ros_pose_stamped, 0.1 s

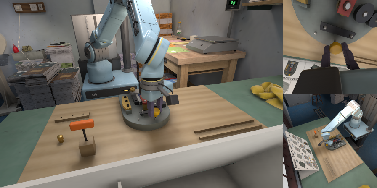R 613 165 73, 0 0 -100, -50 87 0, 28. Camera 1021 46 349, -88 19 -44, 23 97 -4
pose: {position: {x: 0.6125, y: 0.1654, z: 0.0728}, orientation: {x: -0.258, y: 0.966, z: -0.001, w: 0.001}}
gripper: {position: 0.0281}

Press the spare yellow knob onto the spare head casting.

pose: {position: {x: 0.6125, y: 0.1654, z: 0.0692}, orientation: {x: -0.258, y: 0.966, z: -0.001, w: 0.001}}
gripper: {position: 0.0000}
